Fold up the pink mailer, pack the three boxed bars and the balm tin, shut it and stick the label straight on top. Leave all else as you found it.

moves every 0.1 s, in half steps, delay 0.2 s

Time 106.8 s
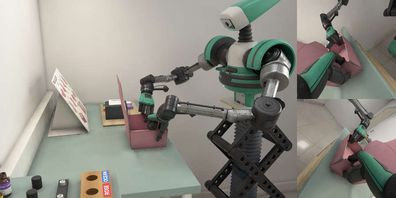C515 R499618592482596479515482403006t514538623i523558624m506559623r490544556l478541551e549580692 L508618536478597513518517403006t515465623i523445624m506443623r490456556l479458551e600579491

L501542502
hold
hold
R499540503 L501544502
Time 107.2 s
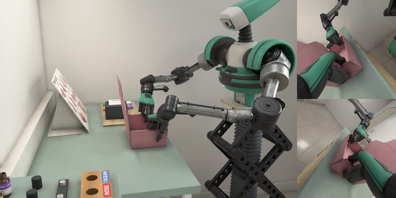C515 R499618592482596479515482403006t515537623i523558624m506559624r490544556l478541551e549580692 L508618536478597513518517403007t515465624i523445624m506442623r490456556l479459551e600579491

R499542503
R501544502 L501546502
hold
L501548502
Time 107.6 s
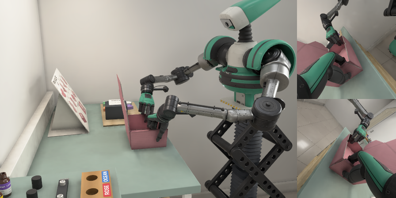C515 R499618592482596479515482403006t515537623i523558624m506559624r490544556l478541551e549581692 L508618536478597513518517403007t515466624i523445624m506442623r490456556l479459551e600579491

R500546500
hold
hold
hold
